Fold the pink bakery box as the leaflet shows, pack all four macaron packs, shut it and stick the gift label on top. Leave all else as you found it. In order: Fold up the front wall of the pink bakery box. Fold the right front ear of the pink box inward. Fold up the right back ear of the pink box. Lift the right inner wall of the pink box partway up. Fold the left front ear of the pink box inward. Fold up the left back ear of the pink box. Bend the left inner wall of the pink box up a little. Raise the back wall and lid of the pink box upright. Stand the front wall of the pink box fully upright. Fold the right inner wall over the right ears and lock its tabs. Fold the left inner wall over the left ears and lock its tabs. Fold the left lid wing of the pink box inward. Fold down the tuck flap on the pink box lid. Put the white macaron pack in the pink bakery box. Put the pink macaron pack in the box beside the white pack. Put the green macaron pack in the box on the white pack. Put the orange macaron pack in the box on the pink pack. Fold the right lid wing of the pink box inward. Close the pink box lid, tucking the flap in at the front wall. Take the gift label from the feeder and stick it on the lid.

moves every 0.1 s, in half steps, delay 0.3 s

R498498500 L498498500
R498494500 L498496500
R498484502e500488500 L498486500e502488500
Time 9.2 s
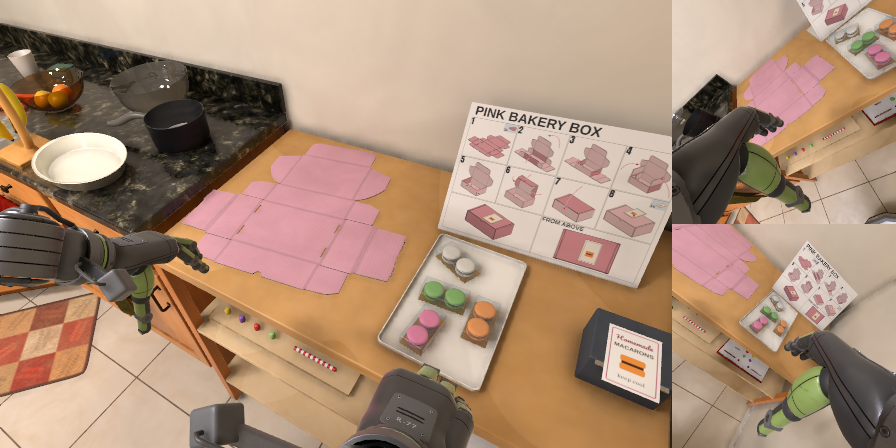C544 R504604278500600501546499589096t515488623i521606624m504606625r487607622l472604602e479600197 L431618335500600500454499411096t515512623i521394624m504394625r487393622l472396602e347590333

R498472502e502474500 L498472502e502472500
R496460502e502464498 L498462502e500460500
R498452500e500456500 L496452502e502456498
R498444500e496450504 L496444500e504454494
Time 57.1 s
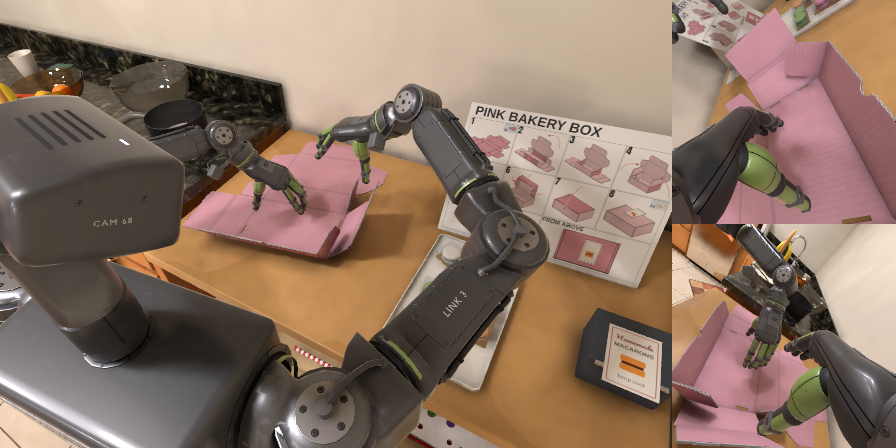C544 R493626423479597513418475552096t515488623i521604625m504606625r487606622l472604602e547604337 L451665435500600499401500517096t515512623i521394624m504393625r487393622l472396602e365614402

hold
R498498496
R498498494
hold
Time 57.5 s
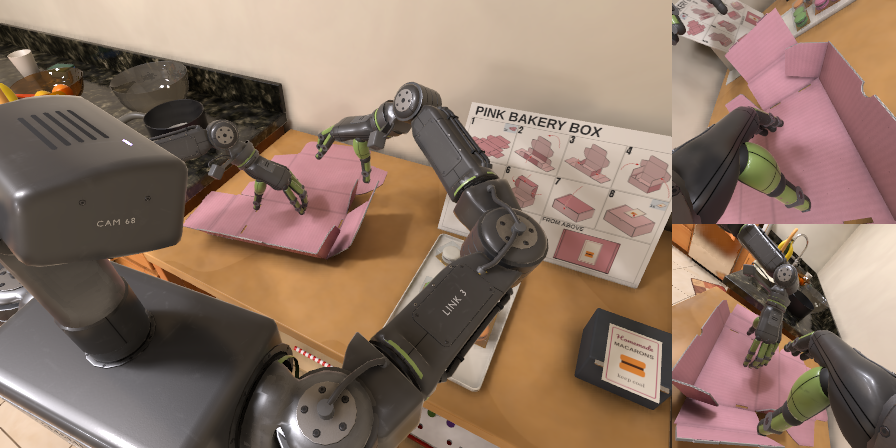C544 R494626423479597513418476551096t515488623i521604625m504606625r487606622l472604602e547604337 L452665435499600499401500517096t515512623i521394624m504393625r487393622l472396602e365614402

hold
hold
hold
hold
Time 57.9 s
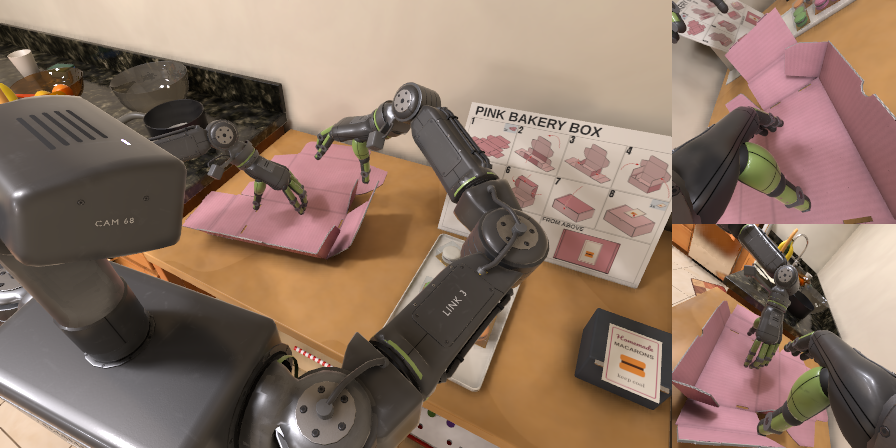C544 R493626422479597513418476551096t515488623i521604625m504606625r487606622l472604602e547604337 L452665435500600499401500517096t515512623i521394624m504393625r487393622l472396602e365614402

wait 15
L478494547502484492500
L453492596503468484500
L440492617503462480500
L444492615503462480500
L444492615503462482500
L448494612503464482500e526508505
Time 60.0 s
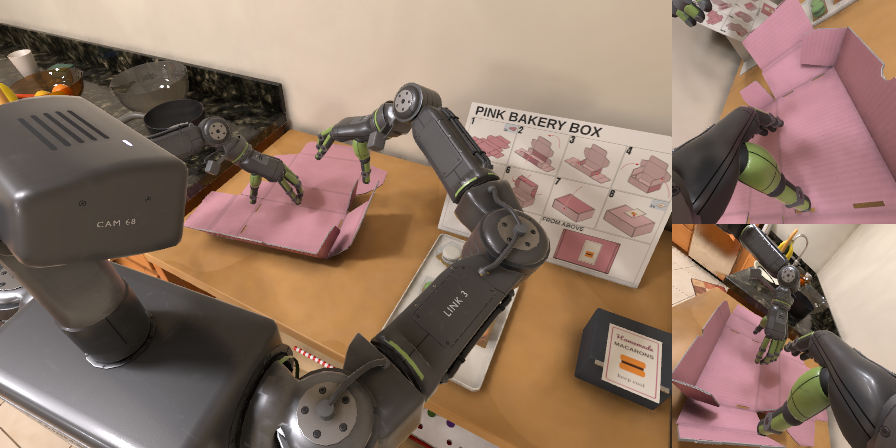C544 R493626422479597513418476551096t515488623i521604625m504606625r487606622l472604602e547604337 L446665448507600501400507502096t515512623i521394624m504393625r487393622l472396602e363617401

L457504592503468484500
L468516568505476490500
R500496496 L484530535502488494500
L495538510502496498500
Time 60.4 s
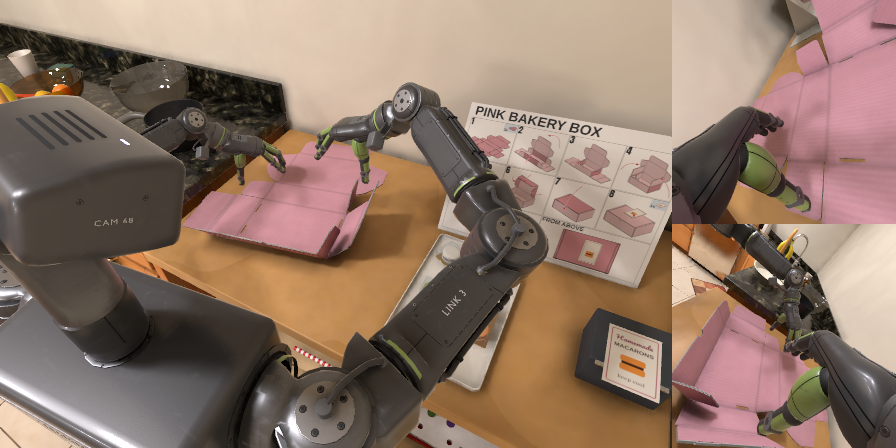C544 R493626422479597513418476551096t515488623i521604625m504606625r487606622l472604602e547604337 L436664471519598505404520478096t515512623i521394624m504393625r487393622l472396602e365618401

L500530498
L502514494
L502502496
hold
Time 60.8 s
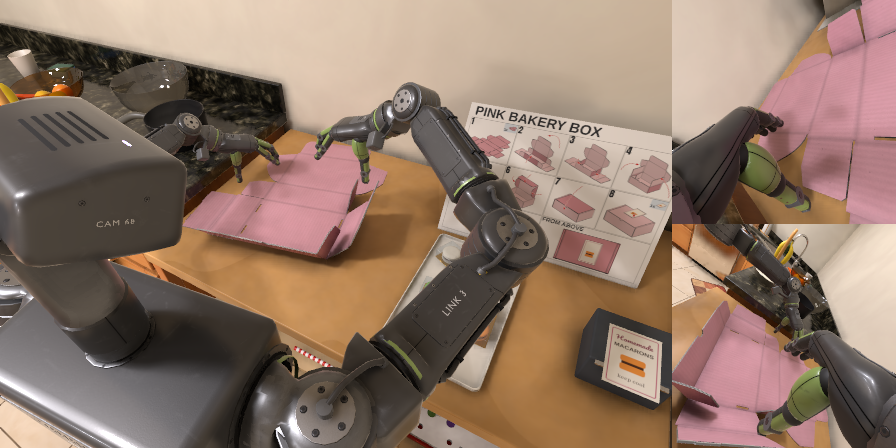C544 R493626422479597513418476551096t515488623i521604625m504606625r487606622l472604602e547604337 L432671481524597508409525468096t515512623i521394624m504393625r487393622l472396602e371623402

hold
hold
hold
hold
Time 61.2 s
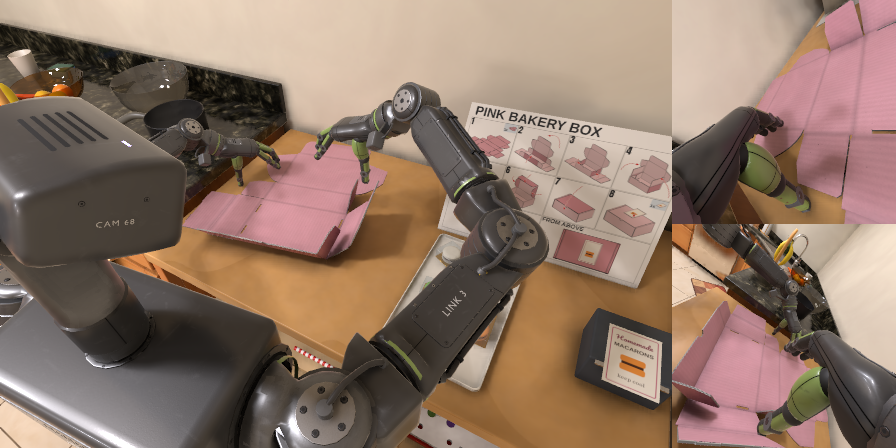C544 R493626422479597513418476551096t515488623i521604625m504606625r487606622l472604602e547604337 L432672481523597509409525468096t515512623i521394624m504393625r487393622l472396602e371624402

L500498494
Lt500501500
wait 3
Lt501500500
hold
L502502496
L502504496
hold
hold
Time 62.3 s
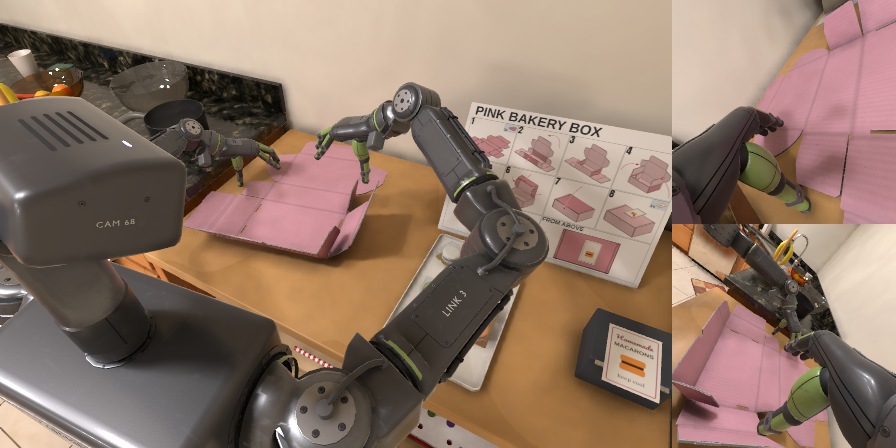C544 R493626422479597513418476551096t515488623i521604625m504606625r487606622l472604602e547604337 L432672480523597509409525468096t515512623i521394624m504393625r487393622l472396602e370624402

L519502487
L537502478t502499500
L547502472
L549502472t503496501
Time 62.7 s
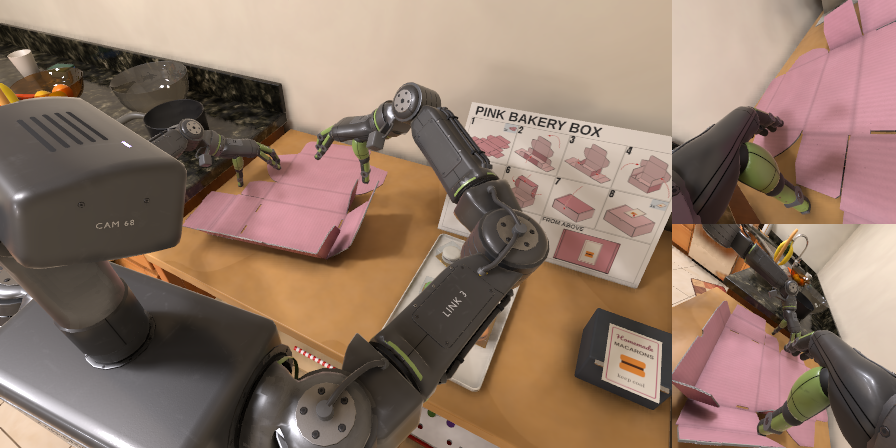C544 R493626422479597513418476551096t515488623i521604625m504606625r487606622l472604602e547604337 L432673480523597509409525468096t515513623i521394624m504393625r487393622l472396602e371624402

L551502473t504494502e506498502
R496500498498500498500 L547496472
R464508498493498486500 L525466471500498498500t505495502
R432518501485494473500 L500432466500496496500
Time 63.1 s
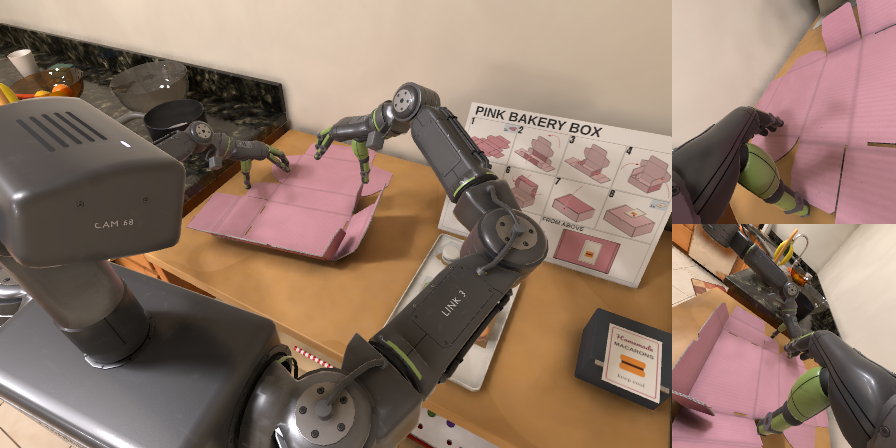C544 R493626422479597513418476551096t515488623i521604625m504606625r487606622l472604602e547604337 L440673476522597509408524468096t513515622i521394624m504393625r487393622l472396602e370624402

R424516500485492471500 L477430441500494496500t500500501
R436514499487494477500e444472539 L469454408500492498500t498502500
R464508496493498486500 L468466388500490500500
R490500495 L472470376500490500500
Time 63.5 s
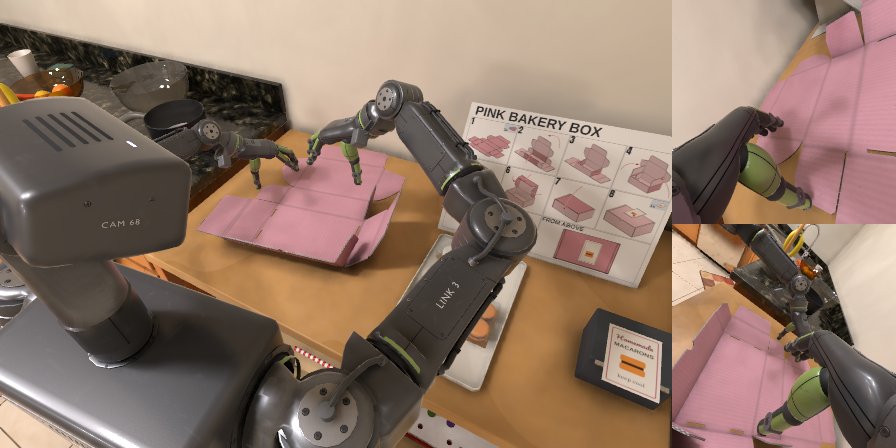C544 R485629422491600505414490550096t515488623i521604625m504606625r487606622l472604602e538599344 L445664469523597509409525466096t517510624i521394624m504393625r487393622l472396602e360618400

R504498496500500500500 L475472371498490500500t499501500e415468444
L473472370498488500500
L468472372498488500500
L466472376498490500500
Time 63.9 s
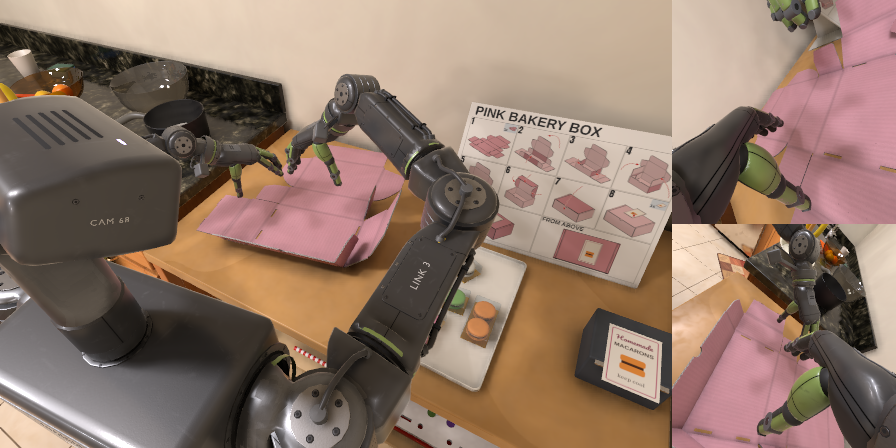C544 R478631422501600500413501549096t515488623i521604625m504606625r487606622l472604602e534596347 L438658449522597511412525460096t516512623i521394624m504393625r487393622l472396602e344612392

L475478403498492500500
L487486437498494500500
R504500498 L496494470
hold
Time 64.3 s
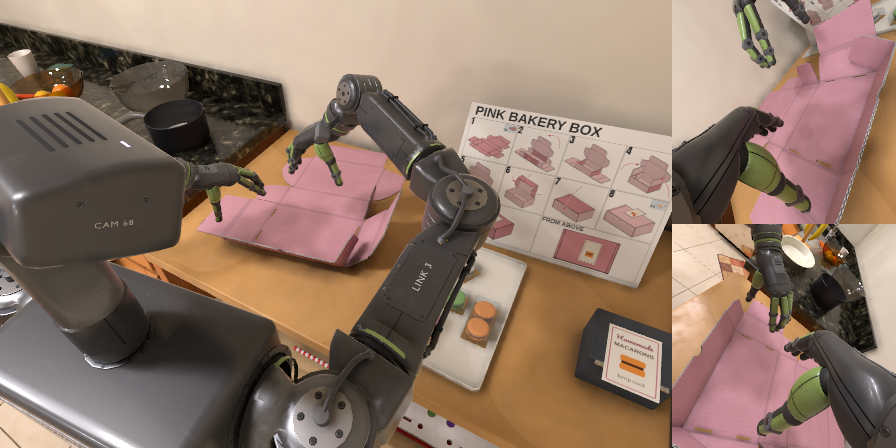C544 R478631422500600500413500549096t515488623i521604625m504606625r487606622l472604602e534597347 L431652423522597513416525453096t515512623i521394624m504393625r487393622l472396602e329609378

L502498498
hold
L500496496
hold
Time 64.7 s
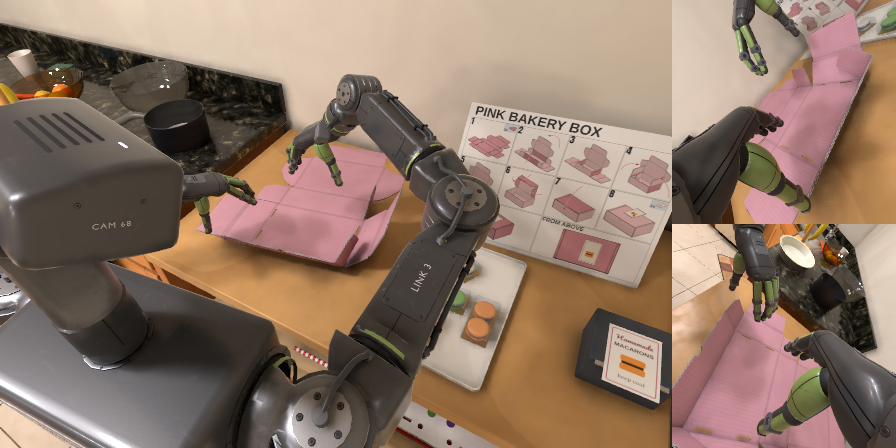C544 R478631422500600500413500549096t515488623i521604625m504606625r487606622l472604602e534597347 L428651414521597513417525450096t515512623i521394624m504393625r487393622l472396602e325608374

hold
hold
hold
hold
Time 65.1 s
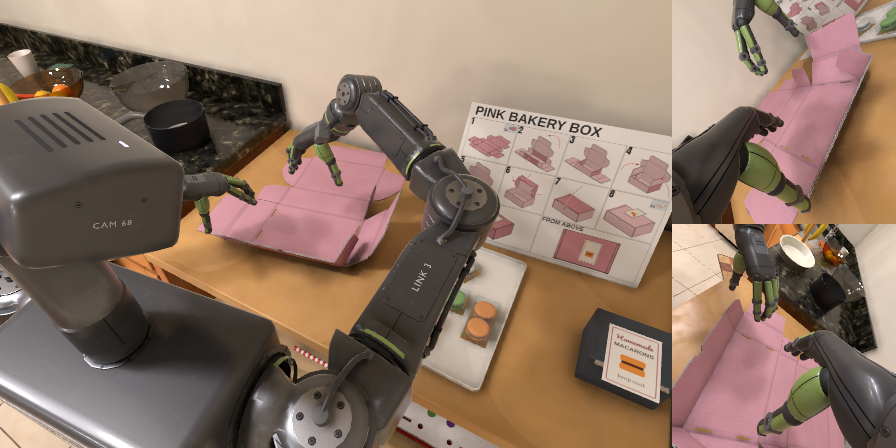C544 R478631422500600500413500549096t515488623i521604625m504606625r487606622l472604602e534597347 L428651414521597513417525450096t515512623i521394624m504393625r487393622l472396602e325608374

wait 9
Lm500502500
Li498500500m500515500r500508501l500501501
Li496500500m500547485r500538496l502520507
Li495500500m501555465r502563471l505552498
Lm502541453r502553450l507562471
Li498500500m502517465r502526452l505541452
Lr501504473
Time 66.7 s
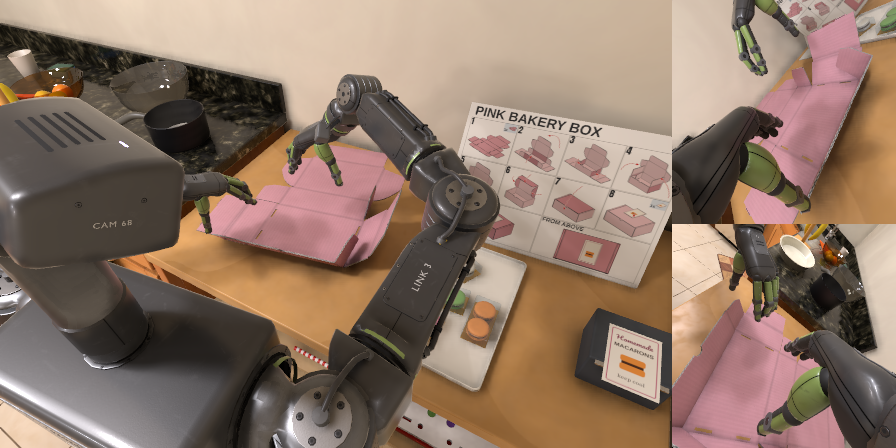C544 R478631422500600500413500549096t515488623i521604625m504606625r487606622l472604602e534597347 L428651414521597513417525450086t515512623i518394624m504428618r487420621l473409608e325608374

Lm501501495l500500483
Ll500499496
R500504496 L500502496t500492501i500504501r500500499l500499498
R496546496 L489526481500502500500t500484501i499511502
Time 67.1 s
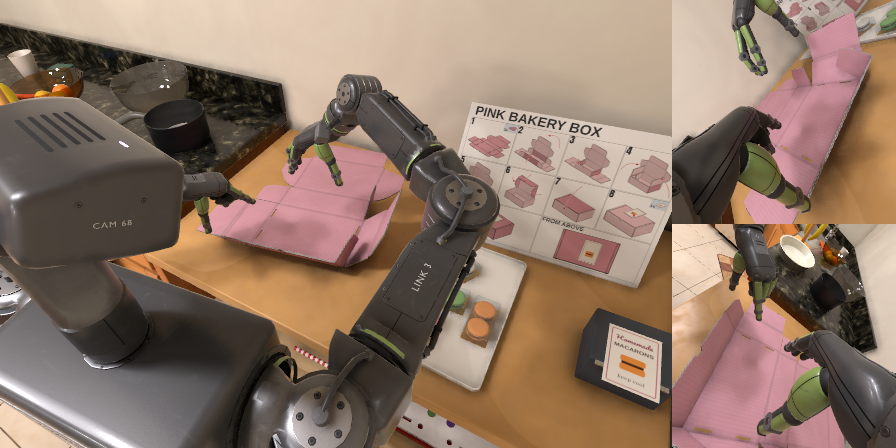C544 R478631422500600500413500549096t515488623i521604625m504606625r487606622l472604602e534597347 L428651414521597513417525450072t515512623i516395624m506456576r490460569l479462565e325608374

R494598496 L476552467500506500500t500485499i500513501
R494624496500502500500e510562497 L477550471t500488494i500513496
R494624496e502558500 L489532485t500489486i500511490
R496612498502502500500e500554498 L498518494500502502500t501490485i501512483
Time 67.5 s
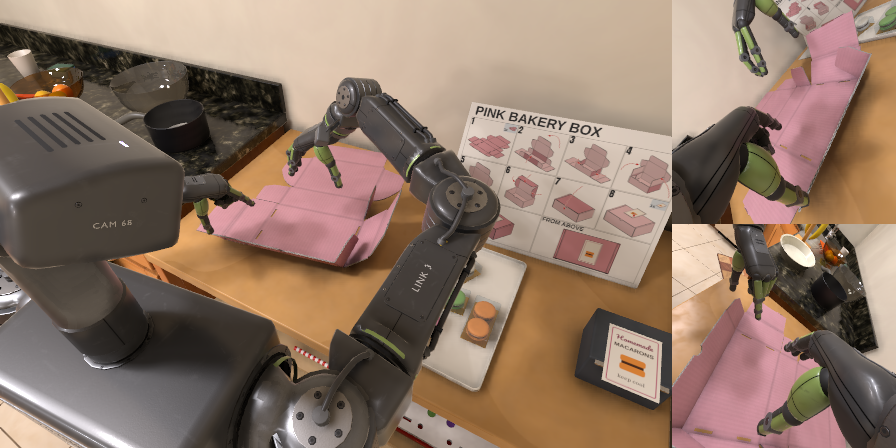C544 R478638422500600500413500549096t515488623i521604625m504606625r487606622l472604602e535603347 L427655412521597513416525451056t515501624i515402625m507456575r490460566l478461560e323609370

R496596498e494550502 L502514498t500496491i500507488
R498572496 L504512500t500497495i500503493
R500552496 L502510500t500498499i500500501
R500536496 L500512498t500493498i500505500m500500497r500500498l501500498
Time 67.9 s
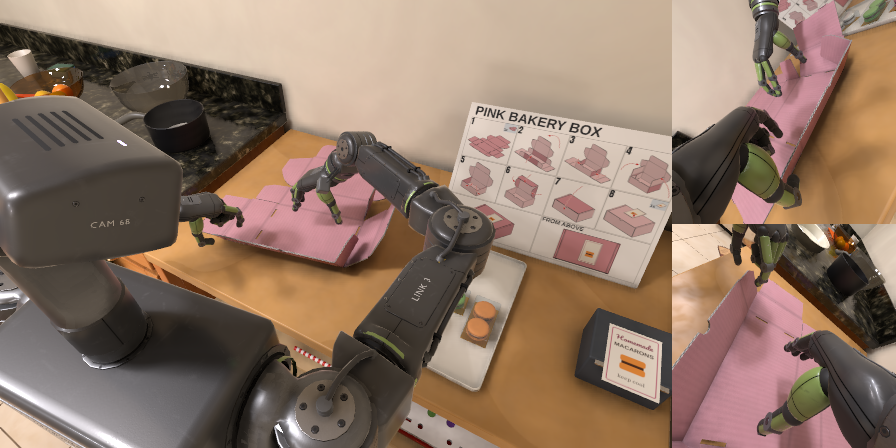C544 R477661422500600500413500550096t515488623i521604625m504606625r487606622l472604602e535612347 L424662410521597512415525453035t516487612i515418615m507456575r490460566l478461560e322610369

R500524498 L500512498t500499500i500502499m500500499r500500499l501500499
R502520498 L502512500t500496499i501505497m500501498r500500498l501500498
R502526496 L502512502t500502499i500498498m500500501r500500501l500500501
R502526496m499502501 L502512502
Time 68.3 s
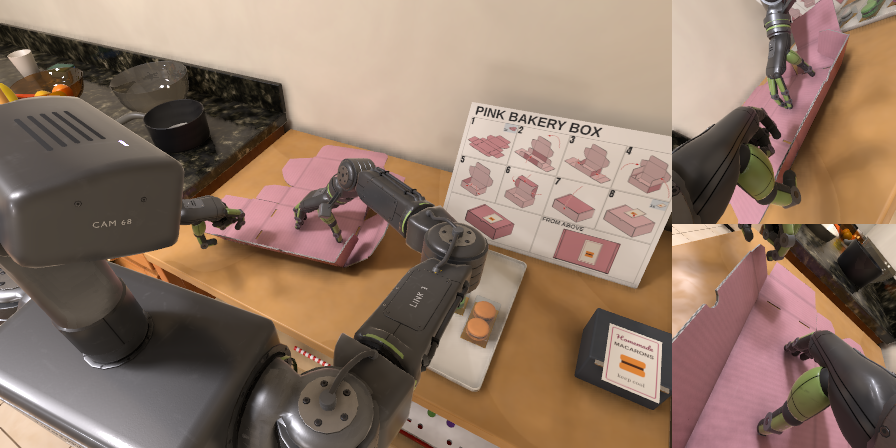C544 R476674422500600500413500550096t515488623i521604625m504606625r487606622l472604602e534619347 L424665410521597512415524453029t516483608i516422610m507456574r490460566l478461560e322610370

R504526496 L502512502t500503500
Rm499503502 L504512502
L504512502
Rm499504502 L502510502
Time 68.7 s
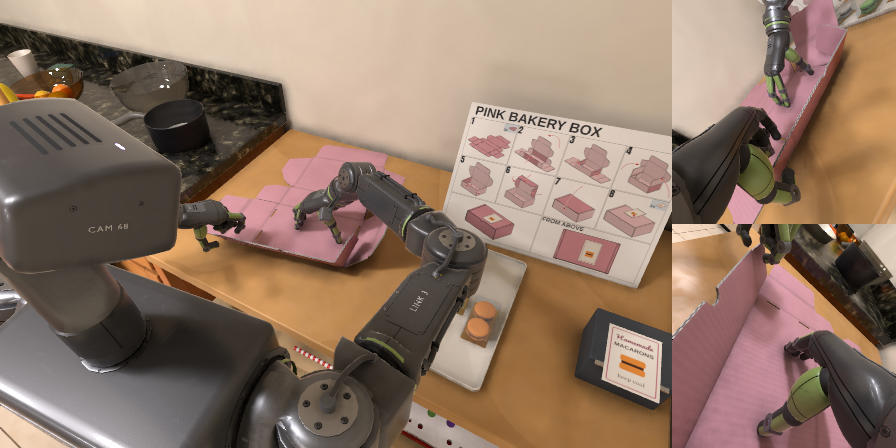C544 R476675422499600503413498550096t515487622i521604625m505604624r487606622l472604602e534620347 L424667410521597512415524453027t516482607i516423607m507456573r490460566l479461559e323611371

L502506502
Rt500502500m498505501
Rm498505501
Rm498506501 L500500502
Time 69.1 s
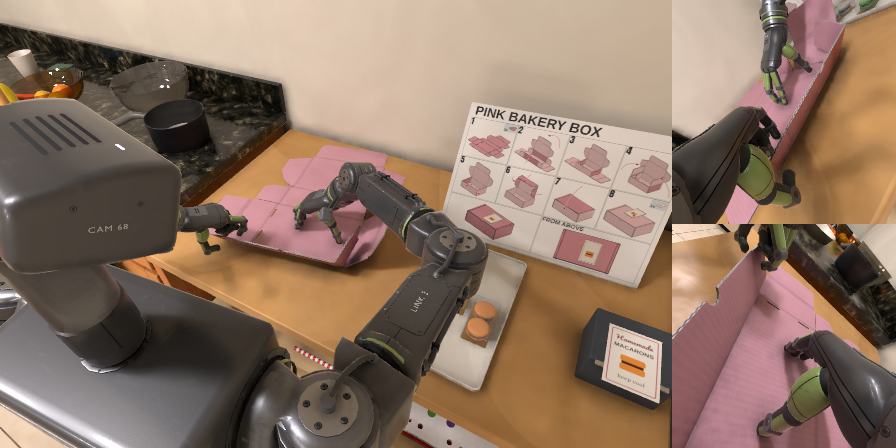C544 R476675422498600503413497550096t515487622i521604625m505604625r487606622l472604602e535620346 L425670410521597512415524453030t516484607i516422607m507456574r490460566l479461560e324612371

Rt500503501
Rt500504501
Rt500505501
Rm498506500
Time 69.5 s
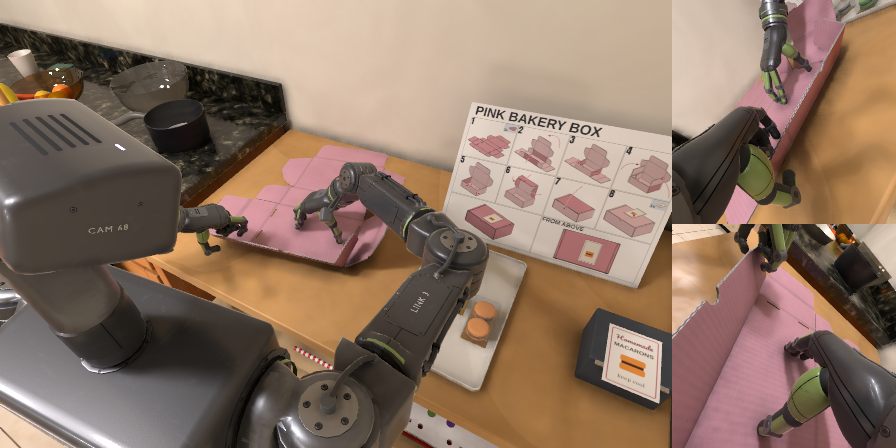C544 R476674422498600503413497550096t515488622i521604625m505605625r487606622l472604602e535620346 L425670410521597512415524453030t516484607i516422607m507456574r490460566l479461560e324612371

Rt500504501
Rm497506500 L502498506
L509484528500502500500
L517468553500504500500
L523468561500514500500
L527478557500524500500
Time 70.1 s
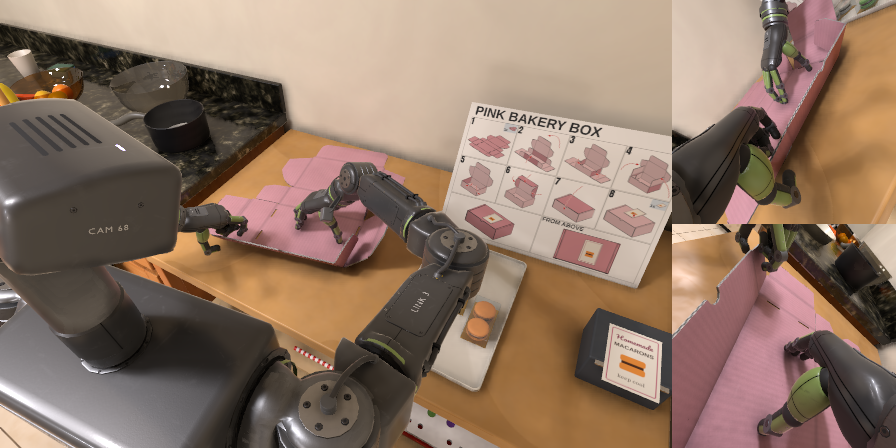C544 R476674422498600503413497550096t515488622i521604625m504606626r487606622l472604602e535620346 L425670411521597512415524453030t516484607i516422607m507456574r490460566l479461560e324612372

L536484548500534500500e542492548
L546486534500540500500
Rm499501501 L557486517500544500500
Rm499500501 L562488501500544500500t499499499
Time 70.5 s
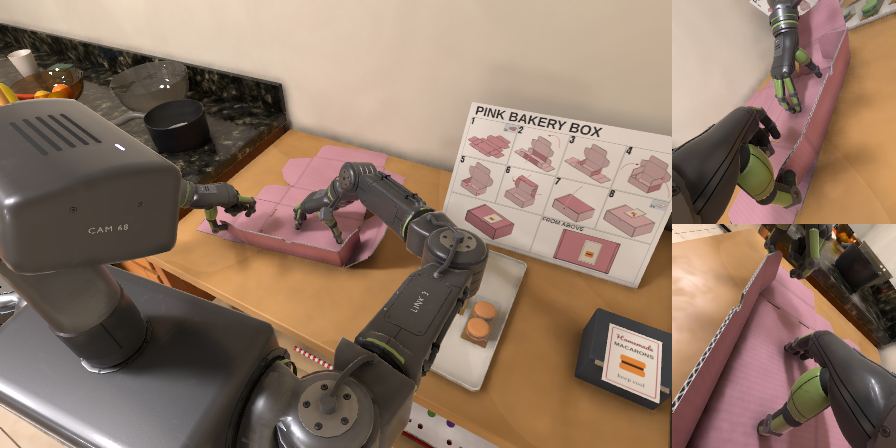C544 R476675422499600503413498550096t515488622i521604625m503610625r487606622l472604602e535620346 L431664423523597508408524468030t516484607i516422607m507456574r490460566l479461560e331611381

Rm499499501 L563490483500542500500
Rm499498501 L560494469500540500500t500498499
L552500457500536500500
Rm499497501 L543506448500532500500
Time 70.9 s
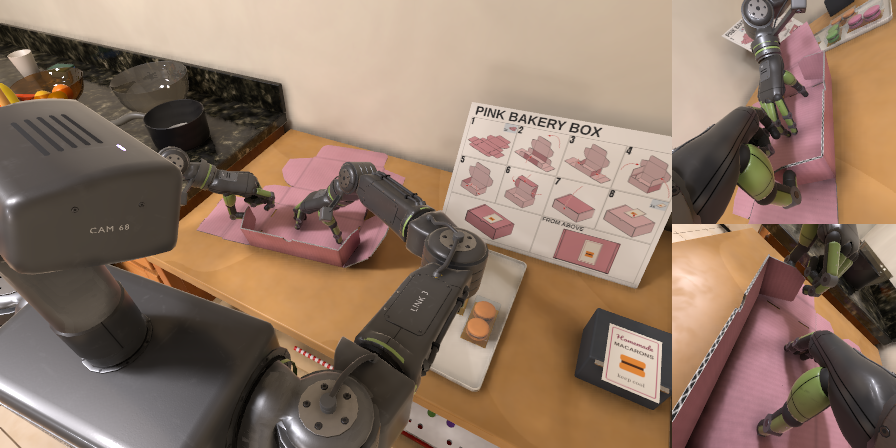C544 R476675422499600503413498550096t516488622i521604625m503610625r487606622l472604602e535620346 L442662425524597501403524495030t516484607i516422607m507456574r490460566l479461560e340612389

Rm500496501 L529508445500528500500e523504513
L517512449500522500500
Rm500495502 L510508466500512500500t500501500
Rm500494502 L503502490
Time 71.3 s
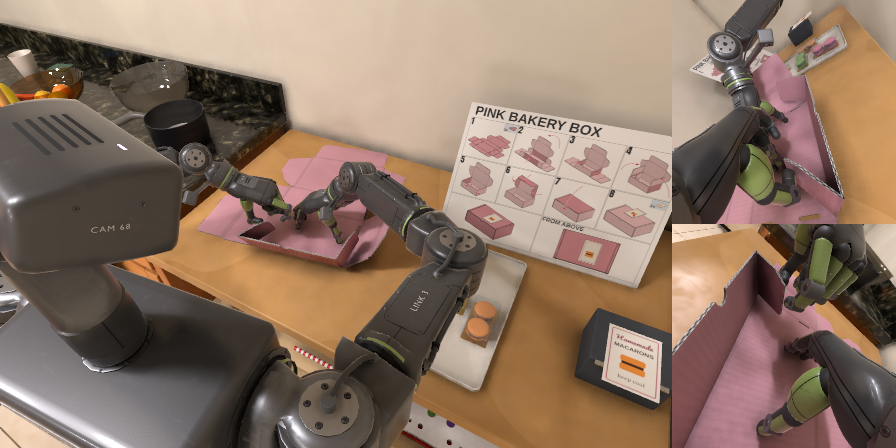C544 R476675423499600502413498550096t516487622i521604625m503610625r487606622l472604602e534620347 L452662415524597495405524520028t516482606i516422607m507456574r490460566l479461560e349615395

Rt499505501 L490492530500486500500
Rm500493503 L477486563500472500500
Rm500492503 L460488570500464498500
Rt498505501m500491503 L447494559500460498500
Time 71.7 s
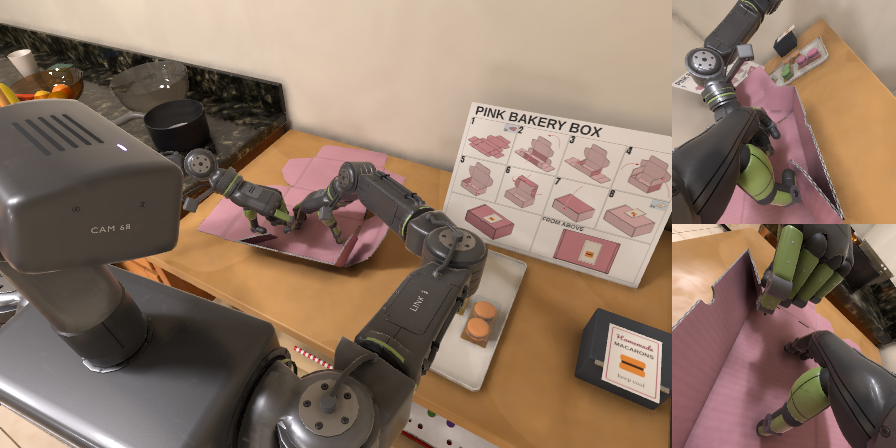C544 R476675423499600502413498550096t516487622i521604625m504610624r487606622l472604602e534620347 L453663409523597494407524527029t516483606i516422607m507456574r490460566l479461560e351615396

R502526494 L442500541500460500500
Rm499490503 L446502533500464500500e457482470
L463498562500474502500
Rm500489502 L479492601500486506500
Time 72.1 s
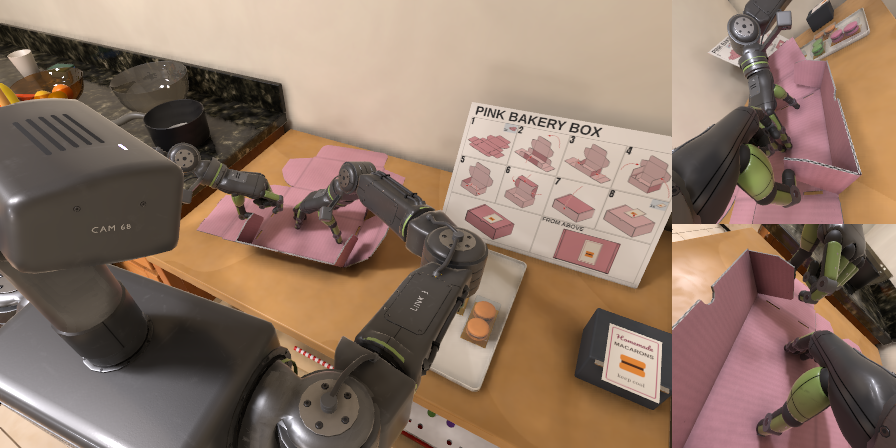C544 R476675423499600502413498550096t516488623i521604625m504610625r487606622l472604602e534620347 L444661423525597500403525500029t516483607i516422607m507456574r490460566l479461560e345614392

L494502620500494508500
Rm501489502 L498518624500494506500
Rm501488503 L502534618500494504500e578520542
L503544606500494502500
